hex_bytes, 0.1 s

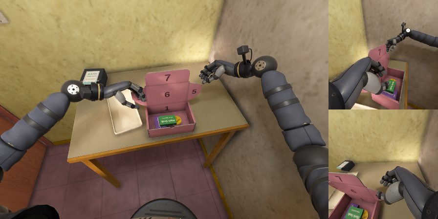R 172 432 504, -72 69 -8, -9 1 100, 23, tips 15 28 124, 21 66 125, 4 65 125, -12 66 121, -28 68 109. L -96 443 374, 67 72 -19, -58 34 -74, 21, tips 15 -29 124, 21 -65 125, 4 -65 125, -13 -66 122, -28 -69 109. Base. Head 3 52. Camera 1442, 0 79 61, 100 0 0

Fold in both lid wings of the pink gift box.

800800800800800800C318008008008008008008008008008008008008008008007D27E379486E83A72FC3E800800800800800800800800800800800800800800800800800800800800
